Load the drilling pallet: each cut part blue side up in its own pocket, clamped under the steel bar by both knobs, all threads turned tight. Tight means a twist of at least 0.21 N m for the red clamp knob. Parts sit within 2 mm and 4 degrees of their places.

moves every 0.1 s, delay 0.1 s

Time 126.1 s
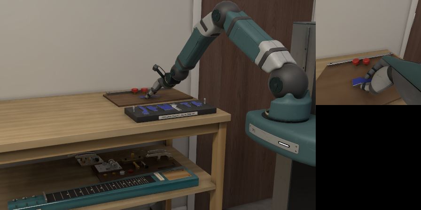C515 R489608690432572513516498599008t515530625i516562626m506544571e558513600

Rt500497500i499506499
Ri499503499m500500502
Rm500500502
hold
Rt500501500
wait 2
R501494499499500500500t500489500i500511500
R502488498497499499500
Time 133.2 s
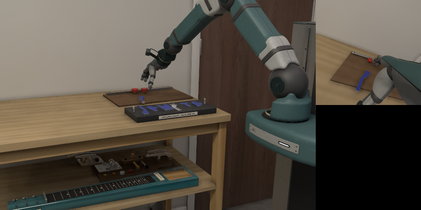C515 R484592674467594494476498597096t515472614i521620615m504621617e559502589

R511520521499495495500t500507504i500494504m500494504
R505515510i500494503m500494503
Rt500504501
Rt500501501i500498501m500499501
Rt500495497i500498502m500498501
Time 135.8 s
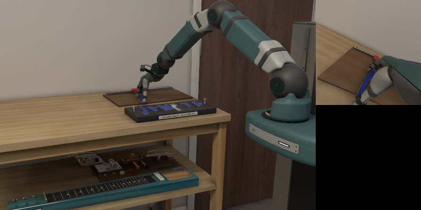C515 R481607680470595496472495596094t515486622i521587626m504604625e554513596

Rt500510503i500501500m500496500
Rt500510502i500497500m500493500
Rt499500500i500497500m500499500
Rt500496499i500497500
Ri500496499
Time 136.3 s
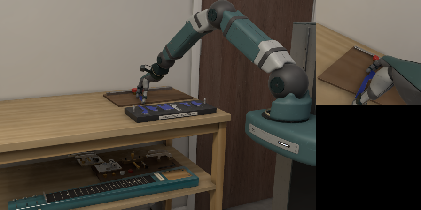C515 R481608680470595496472495596088t515490624i521584626m504603625e554513596

Rt500508502i500499500
Rt500511503i500499500m500498501
R500500500499499499500t500510502m500498500
R499500501496494496500t500506501i500499500m500495500
R498501501493489493500
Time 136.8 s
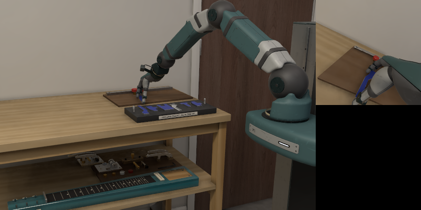C515 R481607680471596495470496595085t516494625i521582626m504605625e553513596

R498500501493487491500t499504501
R498500501494488492500
R499500501496493495500
hold
hold
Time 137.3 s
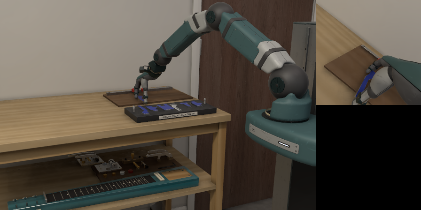C515 R481608679486599496453497588085t516493624i521582626m504604625e552515597

hold
hold
R500501500
hold
Rt498505501m501495501
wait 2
Rt498506501i500499500m500493501
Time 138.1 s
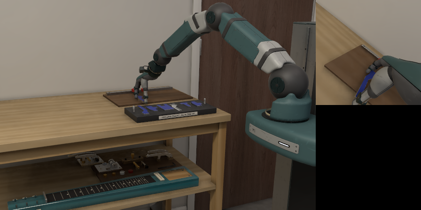C515 R481608679486599496454497589085t515493624i521582626m505604625e552515597

Rt498510502i500496500m500492501
Rt499513502i500495499m500491501
R500500500i500495499m500490501
R500495500t499513502
R500487500i500498500m500489501
R499476497
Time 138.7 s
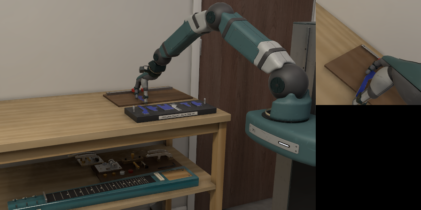C515 R481607679486599496454497589080t515495625i521576625m504605625e553514596

R498468492
R494467478
R490472464
R486482452
R484492448
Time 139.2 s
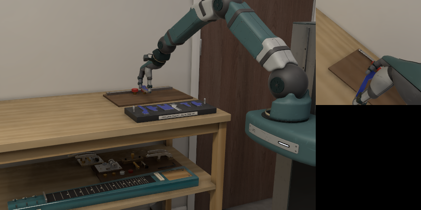C515 R488592671486599497454496589080t515495625i521575625m504605625e561498586

R484498447499501500500
R484500446
R483502446
R484504448
R485511452498501500500
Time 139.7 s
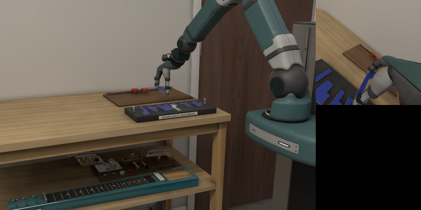C515 R508592650486599497455496589080t515495625i521575625m504605625e573484571

R488518460
R492522476
R497521491
R499514498
R500505500
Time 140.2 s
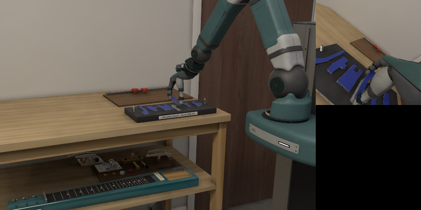C515 R517601639487599497455497589080t515495625i521575625m504605625e574484570

Rt499511501m501488501
hold
R500501500
R500503500
R500505499
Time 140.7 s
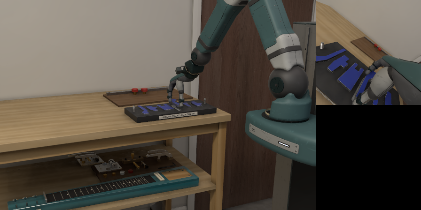C515 R517601639487599496455498589080t515495624i521575625m504605625e574484570

R500506499
R500505499
hold
hold
hold
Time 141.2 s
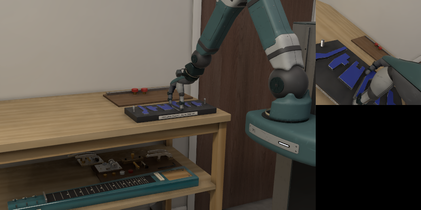C515 R517604639487599496455498589080t515495624i521575625m504605625e573484572

hold
R500501501501501500500
Rt499508501m500491501
R500501500t500503500m500497500
Rt500499500i500501500m500501500
Rt500497500i500504500m500503499
Rt500495499i500506500m500505498
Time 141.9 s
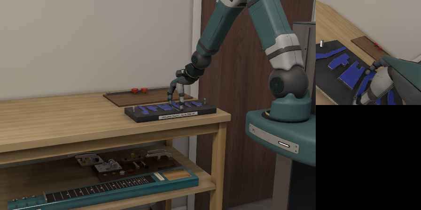C515 R517604639487599497456497590082t515493624i521575625m504606625e573485572

Rt500487495i500524501m500515492
Rt500485493i500530498m500509495
Rt500492496m500502499
Rt500502501m500493504
Rt500506503m500493505
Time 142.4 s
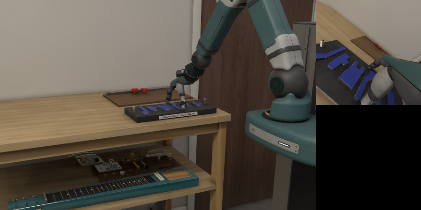C515 R517604639486599497456497590096t515479619i521606624m504615620e573485572

R500499500m500495503
hold
hold
hold
R500491500
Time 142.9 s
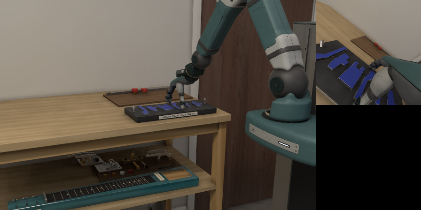C515 R517604639486599497456497590096t515485622i521608623m504609624e573485572

R500481500
R499471500
R499468500
R500478500500500500500
hold
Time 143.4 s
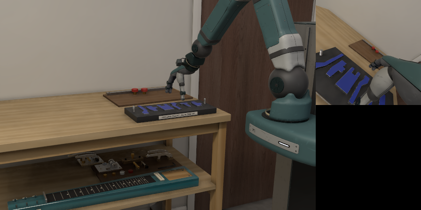C515 R517591639486599497456497590096t515485622i521608623m504609624e578481564

hold
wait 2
Ri501500500
Rt500501501i502500501m501499501
Rt500502501i503499501m502498501
Ri502498501m502498501
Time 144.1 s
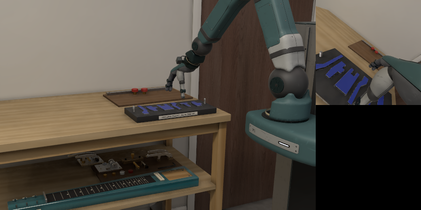C515 R517591639486599497456497590096t515485622i522608623m504609624e578481564

Rt500502501m502498501
hold
hold
hold
R485500511500496500500t500506502i500492502m500494500
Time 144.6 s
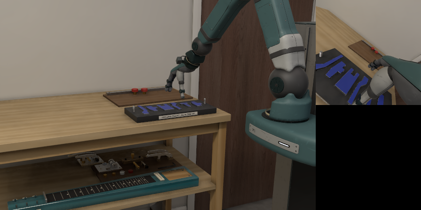C515 R517591639486599497456497590096t515488623i523606624m507606626e578481564

R470500523500491500500t500513501i500484501m500488499
R458500530499488499500t500513501m500489500
R454500530499487499500t500511500i500489500m500488500
R450499528500487499500t500507500i500489500m500488500
R448499527500487500500i500488500m500488500
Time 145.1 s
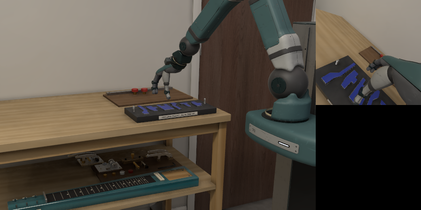C515 R499592631489599495441497581073t515502627i523589625m507592625e570483565

R447500525500488500500t500502498i500489500m500488500
R446500523500488500500t500508499i500489500m500488500
R444500520500488499500t500511500i500495500m500488500
R444499518500488499500t500512500i500495500m500495500
R443500515500488499500t500511500m500496500
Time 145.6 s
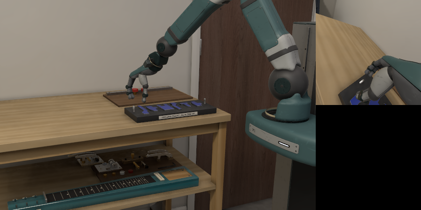C515 R475591614491599494425498566046t515512624i523573626m507574625e561486562

R442500513500488499500t500501500
R442500510500488499500t500504499i500496499m500495499
R442499508500489500500t500504500i500499500m500499500
R442500506500489500500i500498500m500498500
R442500504500489499500i500501500m500501500
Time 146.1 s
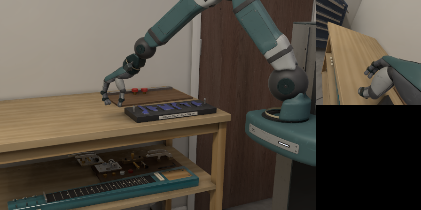C515 R455591593494600493413498548034t515520624i523570625m507570625e551490557

R441500501500488499500t500503500i500499500m500499500
R441499499500489499500t500501500i500501500m500501500
R442500496500489500500
R442500495500489500500
R442500492500489500500
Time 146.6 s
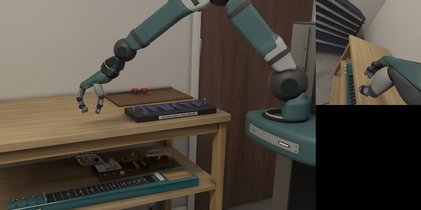C515 R440591568497600494404499530032t515523624i523570625m507570625e544494550

R443500490501489500500
R443500488501489500500
R444500486500489499500
R444500484500490499500
R445500482500490500500
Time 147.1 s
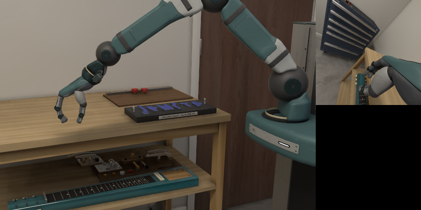C515 R430591541499600495401499510032t515523624i523571625m507571625e537499541

R446500480500490500500
R446500479500490500500
R447500477500490500500
R448500475501490500500
R449499472501490500500
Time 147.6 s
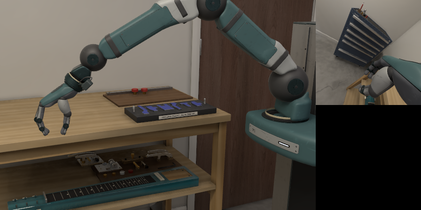C515 R425592512500600496400500492032t515523624i523571625m507571625e533504530

R450499471500490499500
R451500470500490499500
R452500468501490500500
R453500466501490500500
R454500465500490500500
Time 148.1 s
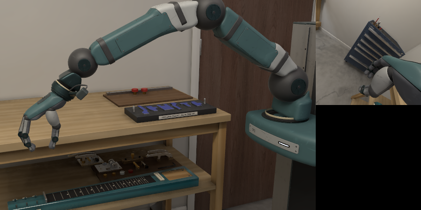C515 R425591483500600497403499474032t515523624i523571625m507571625e531510519

R456500464500491500500
R458500463500491500500
R461500463500491500500
R465500467501492500500
R478500479500495500500
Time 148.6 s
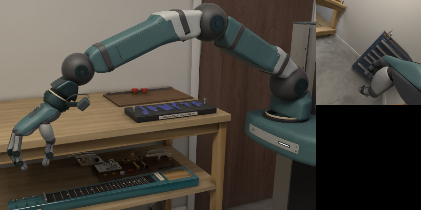C515 R429591456501600499409500459032t515523624i523571625m507571625e531516507

hold
R499500498
hold
hold
hold
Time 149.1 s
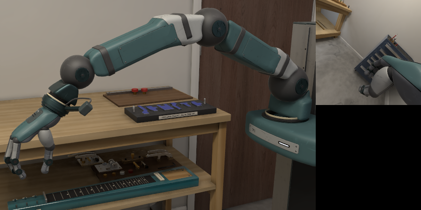C515 R430592450501600499410500456032t515523624i523571625m507571625e531517506

hold
R500499500
hold
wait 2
B504500500
B515500499
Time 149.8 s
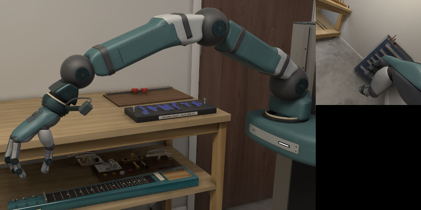C515 R430591450501600499410500456032t515523624i523571625m507571625e530517506

B530500498
B545500496
R499502501 B554500494
B558499493
B557499494
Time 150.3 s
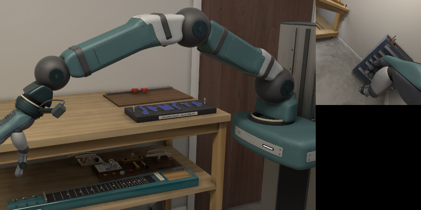C515 R412591444501600499410500457032t515523624i523571625m507571625e510517498

B550500496
B538500498
B522500498
B508500497
B500500495
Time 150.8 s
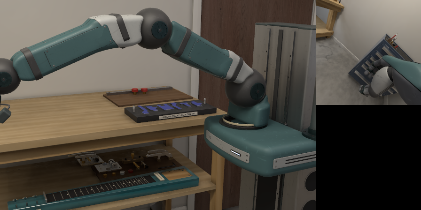C515 R392592438501600499409500458032t515523624i523571625m507571625e494517492

B498500488
B499500480
R500501501 B500500473
R501500501 B501500466
B500500459
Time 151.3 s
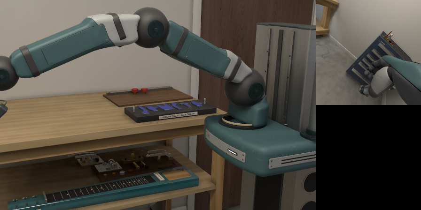C515 R387591450501600499407500464032t515523624i523571625m507571625e491517498

B500500453
B500500447
R500500501 B500500441
R500500501500500500500 B500500435
R501500501 B500500431
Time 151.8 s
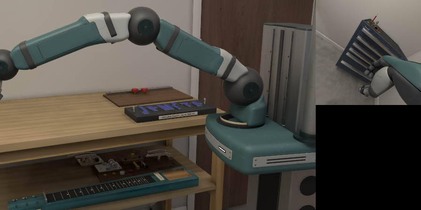C515 R375591487500600499402500482032t515523624i523571625m507571625e487517515

B500500427
B500500423
B500500419
B500500416
B500500415
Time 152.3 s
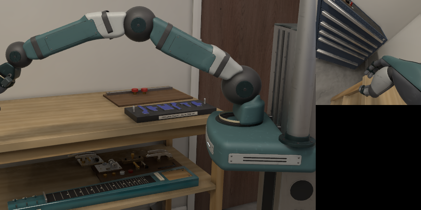C515 R371591543500600499400500510032t515523624i523571625m507571625e486517540

R501499500 B500500413
B500500411
B500500410
R500500501 B500500411
B500500412
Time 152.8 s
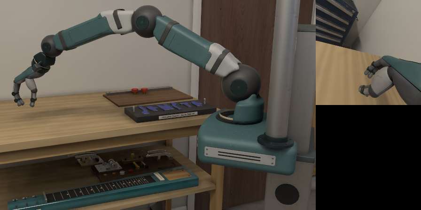C515 R386591606500600499409500540032t515523624i523571625m507571625e494517567

B500500413
B500500415
B500500418
B500500421
B500500424
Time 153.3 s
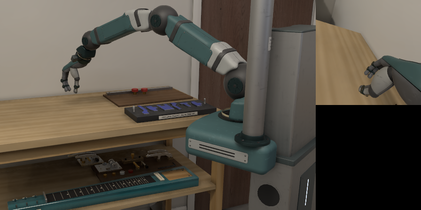C515 R417591659499600499425500566032t515523624i523571625m507571625e509517589

R500500500 B500500429
B500500433
R500500499 B500500438
B500500443
B500500450
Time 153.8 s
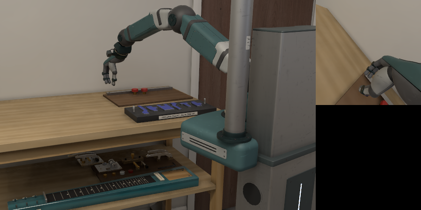C515 R453591693499600499443500582032t515523624i523571625m507571625e525517603

B500500456
R500500500 B500500463
B500500469
R500500499 B500500476
B500500483
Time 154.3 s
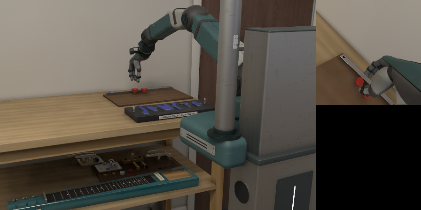C515 R477591708499600499455500589032t515523624i523571625m507571625e535517609

R499500499 B500500491
B504500497
B515500500
R500500501 B529500501
B537500500
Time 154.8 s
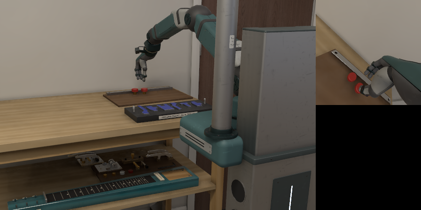C515 R480591713499600500457500590032t515523624i523571625m507571625e533517614

B534500500
B521500500
hold
hold
hold
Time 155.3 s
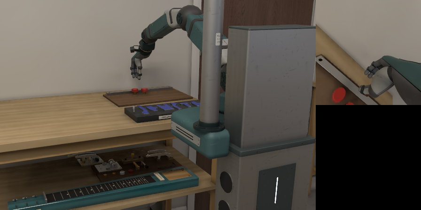C515 R475591724499600499457500590032t515523624i523571625m507571625e530517623

hold
hold
hold
R503510502
R505520504
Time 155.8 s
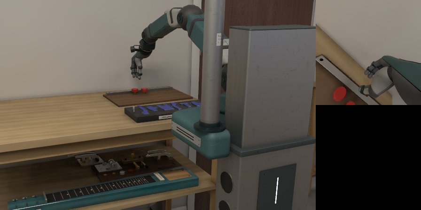C515 R475591724499600500457500590032t515523624i523571625m507571625e530517623

R506526506501500500500
R505524505501500500500
R504521503
R502516502
R500511501
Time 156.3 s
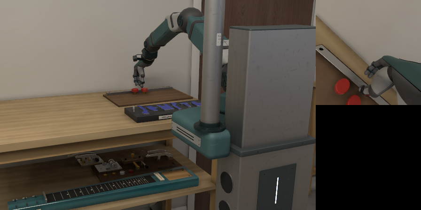C515 R478603725500600500458500591032t515523624i523571625m507571625e530520625

R498508501
R497508502
R497508503
R496505503
R494501503
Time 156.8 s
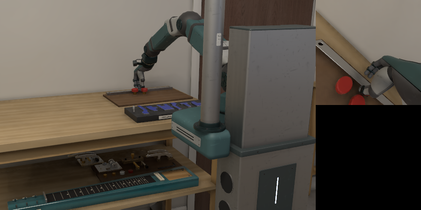C515 R478608726500600500458500591034t515521625i523571625m507571625e529524627

R494501503
Rt500504500
R500500500t500505499
R503500498t500505499
R505501497t500505499
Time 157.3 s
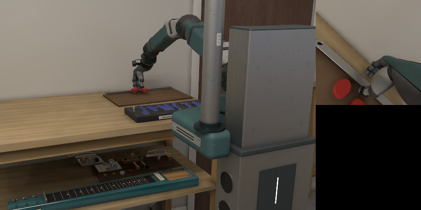C515 R477608727500600500458500591034t515522624i523571625m507571625e529525627

R505500498
R503500499
Rt500499500
Rt500498501
Rt500497501
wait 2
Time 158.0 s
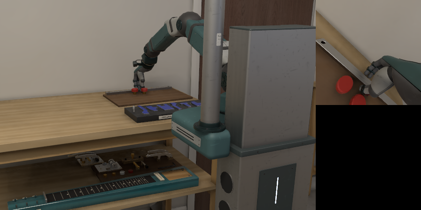C515 R478608726500600500458500591032t515524624i523571625m507571625e529523627

R500501499t500505500i500495500m500495500
hold
Rt500505500m500495500
Rt500505500i500495500m500495500
Rt500505500i500495500m500495500
Rt500506500m500495500
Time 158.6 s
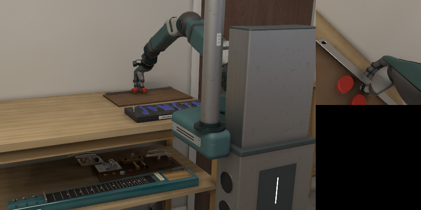C515 R478608725500600500458500591020t515529625i523564626m507564626e529523626

R500501500t500503500i500501500m500501500
Rt501510497i500496498m499496498
Rt502518494i499491497m499491496
Rt503524491i498487496m499487495
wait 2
R500494500
R500486500
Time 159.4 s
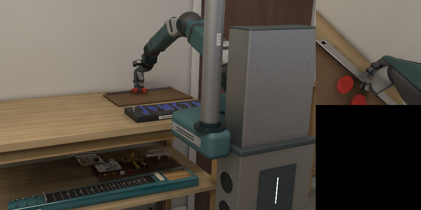C515 R478607725500600500458500591016t515531624i523563625m506563625e529523626

R501473501
R505462502
R518456505500502500500
R532459509500504500500
R545470512500506501500
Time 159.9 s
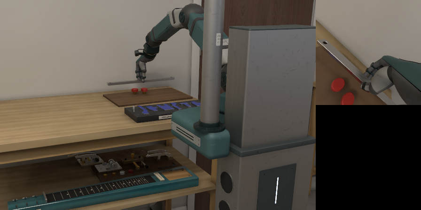C515 R484591724500600500460500592016t515531624i523563625m506563626e534512621

R552484512500507500500
R555494511499507500500
R556497510500507500500
R557497508500508500500t501523492
R558497506500508500500
